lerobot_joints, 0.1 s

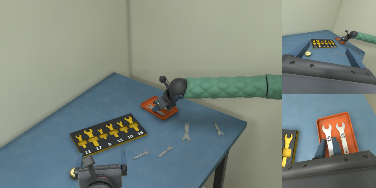R joints 60 69 -68 95 51 -57 -132, 869 -592 22, 59 -15 -80, -24 -97 0, 20. L joints 31 18 -24 127 -131 60 1, 723 -22 266, 58 -80 -15, -81 -59 4, 110. Torso joints 604. Camera 211 553 1003, 45 -69 -56, -84 -54 -2
{"right_j1.pos": 59.6, "right_j2.pos": 68.8, "right_j3.pos": -67.8, "right_j4.pos": 95.2, "right_j5.pos": 51.5, "right_j6.pos": -56.9, "right_j7.pos": -132.0, "right_grip.pos": 19, "left_j1.pos": 31.5, "left_j2.pos": 17.9, "left_j3.pos": -23.9, "left_j4.pos": 126.6, "left_j5.pos": -131.4, "left_j6.pos": 59.6, "left_j7.pos": 0.8, "left_grip.pos": 100, "t1.pos": 603.7}

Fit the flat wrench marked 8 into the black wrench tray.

{"right_j1.pos": 59.9, "right_j2.pos": 68.9, "right_j3.pos": -67.7, "right_j4.pos": 95.5, "right_j5.pos": 51.7, "right_j6.pos": -57.3, "right_j7.pos": -132.2, "right_grip.pos": 19, "left_j1.pos": 31.5, "left_j2.pos": 17.9, "left_j3.pos": -23.9, "left_j4.pos": 126.6, "left_j5.pos": -131.4, "left_j6.pos": 59.6, "left_j7.pos": 0.8, "left_grip.pos": 100, "t1.pos": 603.7}
